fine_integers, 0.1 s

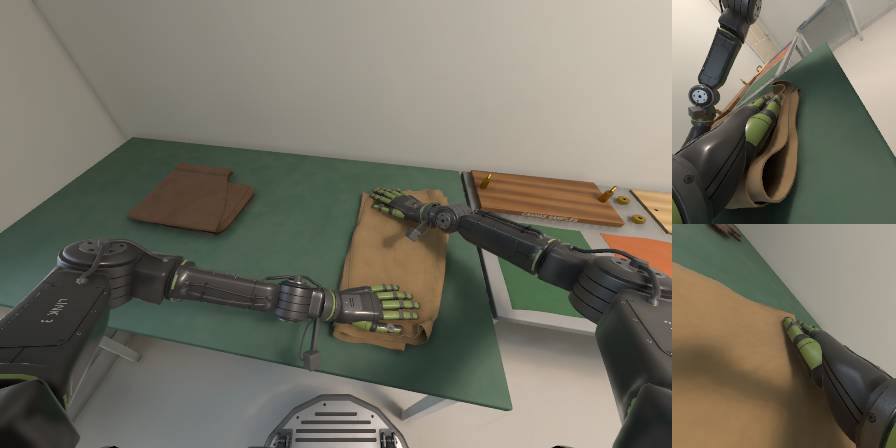R 637 -171 719, 27 19 -95, 78 54 33, 30, tips 56 104 75, 27 144 97, 4 154 101, -18 145 97, -40 122 85. L 320 -87 716, 6 -35 -94, -12 93 -35, 28, tips 51 -105 74, 27 -143 97, 5 -153 102, -18 -145 97, -40 -123 85. Base. Head 0 48. Camera 100 -1 1308, 67 0 -74, 0 -100 0
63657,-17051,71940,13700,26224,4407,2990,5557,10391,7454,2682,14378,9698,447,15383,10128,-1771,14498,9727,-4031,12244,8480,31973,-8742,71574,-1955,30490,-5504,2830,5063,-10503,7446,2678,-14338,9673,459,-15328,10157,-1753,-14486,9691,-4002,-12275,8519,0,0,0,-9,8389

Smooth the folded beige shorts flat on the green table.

63622,-17212,72281,13856,26323,4184,2728,5507,10360,7414,2682,14278,9698,154,14939,10592,-1769,14518,9733,-4031,12246,8477,31951,-8537,71753,-1943,30603,-5035,1195,5163,-10504,7446,2646,-14136,9874,649,-14358,11112,-1734,-14398,9788,-3996,-12331,8482,-2,5,-2,-4,8388
